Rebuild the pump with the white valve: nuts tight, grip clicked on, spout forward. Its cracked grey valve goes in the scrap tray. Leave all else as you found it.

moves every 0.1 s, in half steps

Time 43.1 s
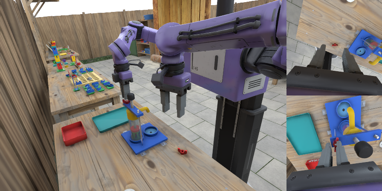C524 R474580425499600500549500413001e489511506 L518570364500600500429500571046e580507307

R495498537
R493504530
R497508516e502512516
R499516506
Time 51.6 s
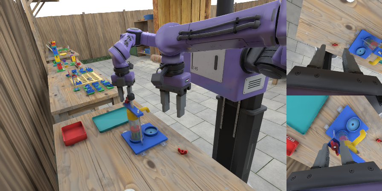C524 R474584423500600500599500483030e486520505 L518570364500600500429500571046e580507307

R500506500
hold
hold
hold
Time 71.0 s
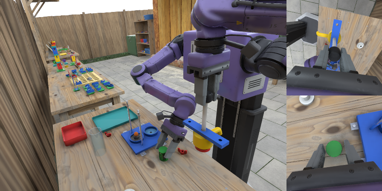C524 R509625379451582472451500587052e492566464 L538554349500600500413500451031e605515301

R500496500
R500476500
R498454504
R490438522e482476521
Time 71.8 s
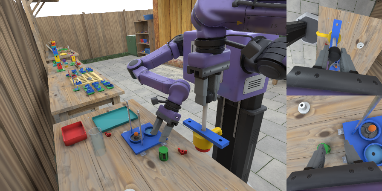C524 R504613391451582472450500587035e487560474 L538554349500600500413500451031e605515301

R451476631e486468649
R442478630e501466656
R435484618
R415500574
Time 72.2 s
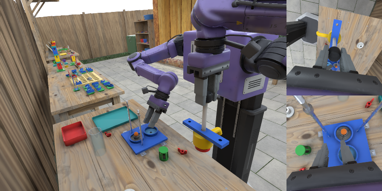C524 R495610411451582472450500587034e485555499 L538554349500600500413500451031e605515301

R399518525e512484562
R403542488
R422562474
R454564480
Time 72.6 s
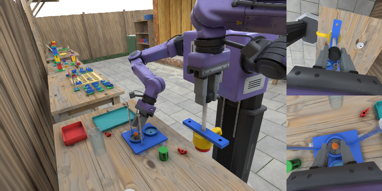C524 R480616410451583472451500587034e487554506 L538554349500600500413500451031e605515301

R479556488
R495536498
hold
hold
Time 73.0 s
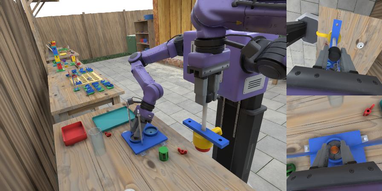C524 R479622409451583472451500587034e487556504 L538554349500600500413500451031e605515301

hold
hold
R500500500500500500466
hold
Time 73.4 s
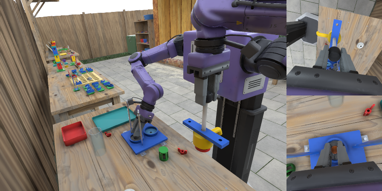C524 R479622409451582472451500587019e487556504 L538554349500600500413500451031e605515301

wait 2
R500496500
R500474500e499494506
R500446500e497482507
R500412500e494466508
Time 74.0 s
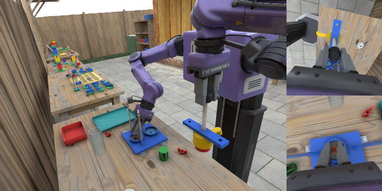C524 R479619409451582472451500587019e487555504 L538554349500600500413500451031e605515301

R500388500e491452505
R489374495e489442504
R477376488e489442495
R448396470e488450484
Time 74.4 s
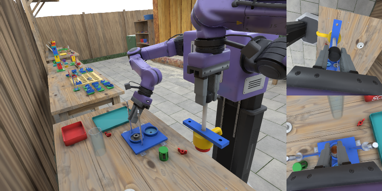C524 R477601409451582472451500587019e485547505 L538554349500600500413500451031e605515301

R421422452e487466466
R402456435e486482448
R400484419e486496433
R430510401e489514407
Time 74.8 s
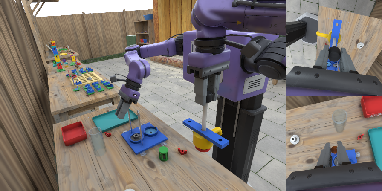C524 R464591400451583473451500587019e483543498 L538554349500600500413500451031e605515301

R468528385e493522388
R510542378e500526377
R538548375e508524372
R553552375e518528375
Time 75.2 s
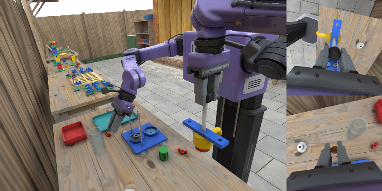C524 R461597382451583473451500587019e482546480 L538554349500600500413500451031e605515301

R559552377e528528372
R561552376e539530373
R561552378e549528375
R563552377e560528374
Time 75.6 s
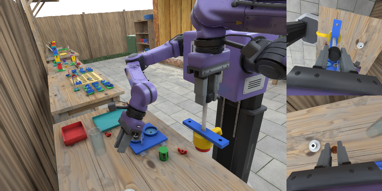C524 R470605362451583473451500587019e487550460 L538554349500600500413500451031e605515301

R561550383e568524381
R554544397e568522395
R543534418e562520420
R527522449e542514451
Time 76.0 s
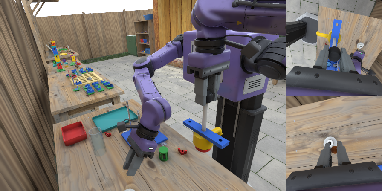C524 R479612345451583473451499587019e498553443 L538554349500600500413500451031e605515301

hold
hold
hold
hold
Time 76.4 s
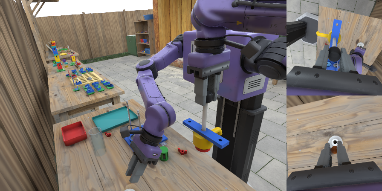C524 R480613342451583472451500587019e501554440 L538554349500600500413500451031e605515301

hold
R484510491
R469522482
R461544479
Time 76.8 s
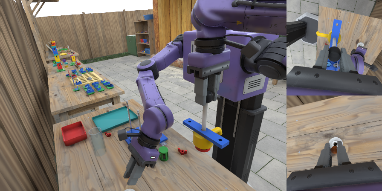C524 R478615340451583472451500587019e502555438 L538554349500600500413500451031e605515301

R467558481
R479560488
R489548495
R496530500
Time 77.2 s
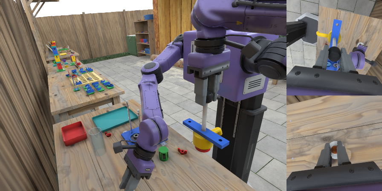C524 R474624338451583472451500587019e506557435 L538554349500600500413500451031e605515301

R500516500
hold
hold
hold
hold
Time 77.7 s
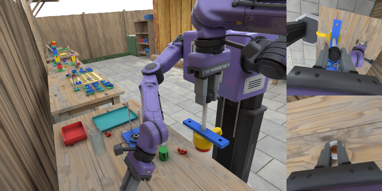C524 R474625338451583472451500587019e507558434 L538554349500600500413500451031e605515301

R499500502500500500515
hold
hold
R500498500
R500484500e497502503
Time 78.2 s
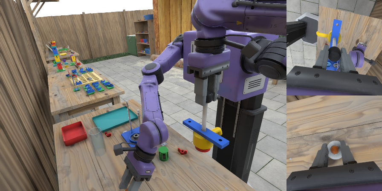C524 R474625338451583472451500587034e507558434 L538554349500600500413500451031e605515301

R500460500
R495442517
R487430544
R474432578e421476585
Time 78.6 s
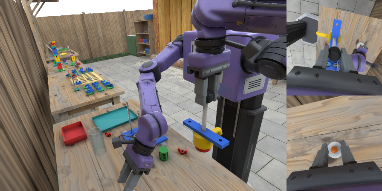C524 R474618340451582472451500587034e503555438 L538554349500600500413500451031e605515301

R464436606e414476611
R456442625e418478626
R453446635e427474634
R453446637500502500505e440472635
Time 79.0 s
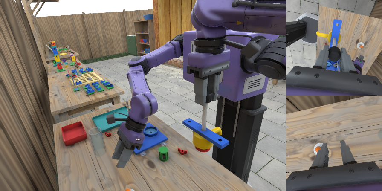C524 R467608358451582472450500587034e489552456 L538554349500600500413500451031e605515301

R454448639e453472637
R454448637e465474638
R456448640503500499500e477472636
R472450638e488472635
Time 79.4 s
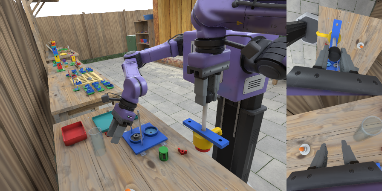C524 R460600379450582472451500587039e483547478 L538554349500600500413500451031e605515301

R501456636e498470637
R543470626e507478621
R583486609e513488600
R602514587e514502572
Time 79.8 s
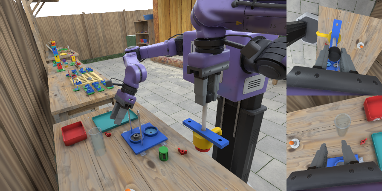C524 R463594399451582472450500587039e483544498 L538554349500600500413500451031e605515301

R602546567e513518550
R579578548e512534532
R551602529e511546516
R526616516e510552502
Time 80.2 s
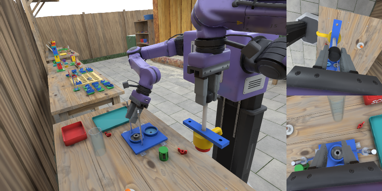C524 R477603408450582472451500587039e485548505 L538554349500600500413500451031e605515301

R512620507e511556494
R505610502
R504588502
R502560501
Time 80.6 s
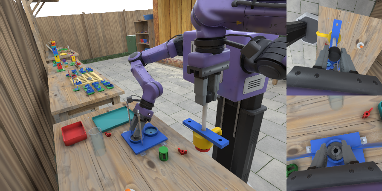C524 R478621409451583473451500587039e487556503 L538554349500600500413500451031e605515301

hold
hold
hold
hold
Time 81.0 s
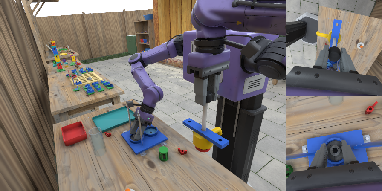C524 R478625409451583472451500587039e487557503 L538554349500600500413500451031e605515301

R500500500500500500461
hold
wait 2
R500496500
R500472500
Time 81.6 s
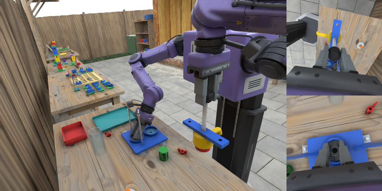C524 R478625409451583472451500587027e487557503 L538554349500600500413500451031e605515301

R500440500e496478509
R500404500e493462512
R500378500e491450511
R493364495e489442506
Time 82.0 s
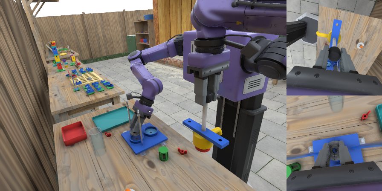C524 R478613409451583472451500587027e486552505 L538554349500600500413500451031e605515301

R481364489
R449386473500504500500
R418412457500508500500e486456463
R389446449500512500500e487478450
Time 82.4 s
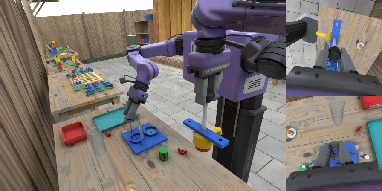C524 R472594406450583473452500588027e484543503 L538554349500600500413500451031e605515301

R372472452500512500500e490494454
R364490486500514500500e496502479
R362496524497514501500e502502510
R367500564497514501500e509502543
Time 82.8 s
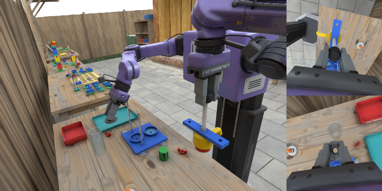C524 R452591401449583477459500591027e483542498 L538554349500600500413500451031e605515301

R373500588499512502500e513502558
R378504597500512500500e514502557
R381512596500512500500e514504548
R378528584500514500500e508510526
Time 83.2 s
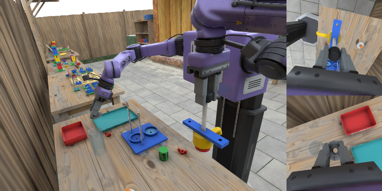C524 R432591415448583480465500594027e485542506 L538554349500600500413500451031e605515301

R373544569499514502500e502518501
R372560553499512502500e496526479
R372572542499512502500e491530457
R374578534499512502500e492534444
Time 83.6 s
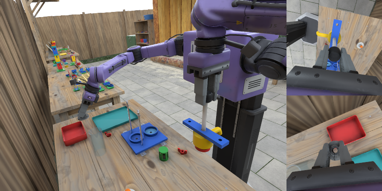C524 R412599425447583484472500596027e485546505 L538554349500600500413500451031e605515301

R377578531501512503500e490534428
R395570526501510503500e495534428
R416556522501508503500e495526432
R448536514
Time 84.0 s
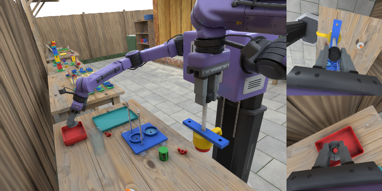C524 R394611429446583487477500597027e483551494 L538554349500600500413500451031e605515301

hold
hold
hold
R501500498
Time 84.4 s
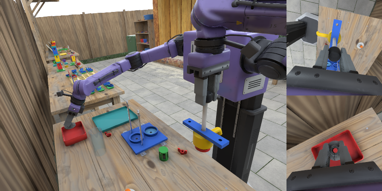C524 R390613430445583488478500598027e483552491 L538554349500600500413500451031e605515301

hold
R505510498
R513526499
R517546501
R513566501
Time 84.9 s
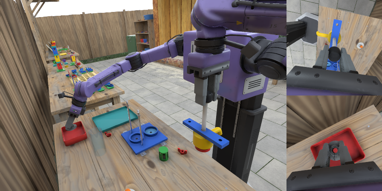C524 R392616430445583488478500598027e484553491 L538554349500600500413500451031e605515301

R506568501
R503562499
R501542498
hold
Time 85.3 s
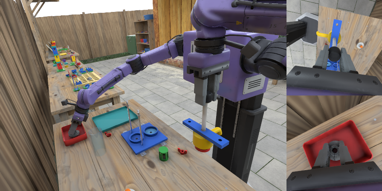C524 R392626430445583488478500598027e484556488 L538554349500600500413500451031e605515301

hold
R502502501
hold
hold
R500500500500500500512
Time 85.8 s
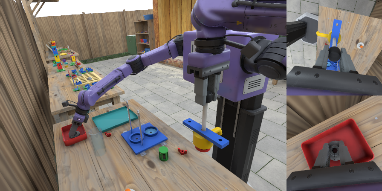C524 R393627430445583488478500598027e484556488 L538554349500600500413500451031e605515301

hold
hold
hold
R500496500
R503476499e500498511
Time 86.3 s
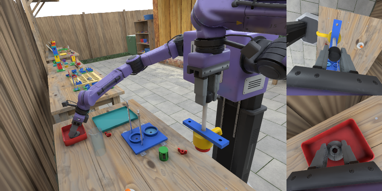C524 R393627430445583488478500598039e484556488 L538554349500600500413500451031e605515301

R507452494
R522434475500498500500
R543428451500496500500
R563428427500494500500e495474511
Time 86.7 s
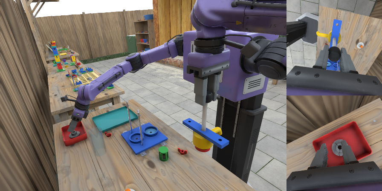C524 R397617426445583487477500597039e484553491 L538554349500600500413500451031e605515301

R578430412500492500500e495476502
R583430406500490500500e493478490
R587432403501490498500e495476482
R587432403501490498500e494476473
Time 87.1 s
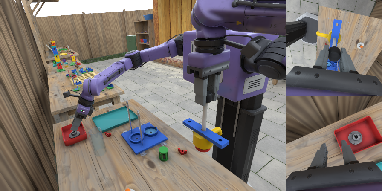C524 R410606411446583485472500596039e483550491 L538554349500600500413500451031e605515301

R588434401499490497500e494476464
R589438397500490500500e495476456
R589446397500490500500e497480448
R593460394500490500500e500484441
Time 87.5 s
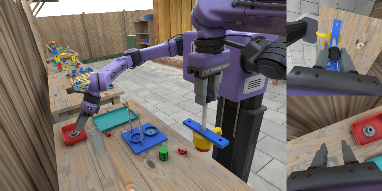C524 R424597395447583482467500594039e482546485 L538554349500600500413500451031e605515301

R596476392500490500500e504490432
R597492390500490500500e508498423
R597506390500490500500e513504416
R596524392500492500500e519510412
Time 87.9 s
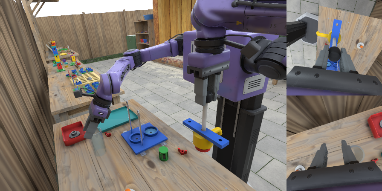C524 R439596377448583479462500593039e483545473 L538554349500600500413500451031e605515301

R593536394500492500500e525516413
R592548396498490499500e530522413
R591554398498490499500e537528411
R590560400498490499500e544530410
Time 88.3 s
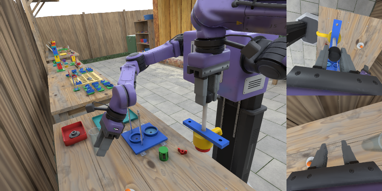C524 R453603361449583476458500591039e487548459 L538554349500600500413500451031e605515301

R590560400500490500500e554530408
R590560400499490502500e562528405
R587558403499490502500e569528408
R577550416499492502500e568524421
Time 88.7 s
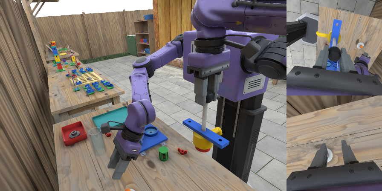C524 R467613345450583474453500588039e497553444 L538554349500600500413500451031e605515301

R560540433498494499500
R538524458498496499500
hold
R507504494
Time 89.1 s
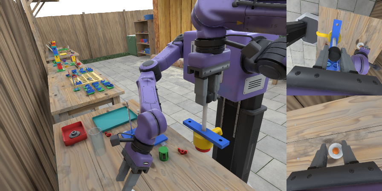C524 R473617338451583472451500587039e505555436 L538554349500600500413500451031e605515301

hold
hold
hold
R500518500
R500534500
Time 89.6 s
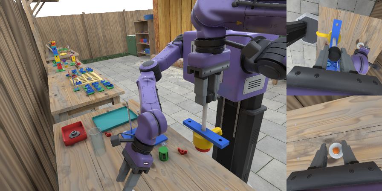C524 R474617338451583472451500587039e505555435 L538554349500600500413500451031e605515301

R500550500
R499554502
R500548500
R502538501
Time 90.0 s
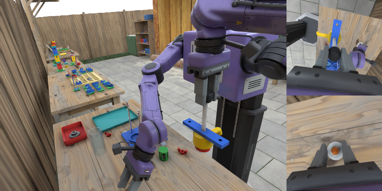C524 R474625338451583472451500587039e507558434 L538554349500600500413500451031e605515301

hold
R500510500
hold
hold
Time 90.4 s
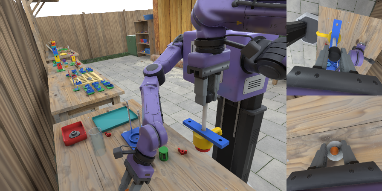C524 R474628338451583472451500587039e509559433 L538554349500600500413500451031e605515301

hold
R499500502500500500461
hold
hold
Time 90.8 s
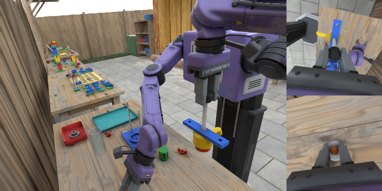C524 R474628338451583472451500587026e509559433 L538554349500600500413500451031e605515301

hold
R500496500e501506503
R500474500
R500452504
R493432525499500502500
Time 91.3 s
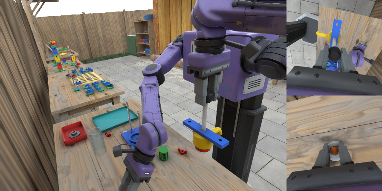C524 R474625338451583472451500587026e508558434 L538554349500600500413500451031e605515301

R484426552e430472565
R472428584498500504500e414474595
R462432610498500504500e411474618
R458436626498500504500e416472629
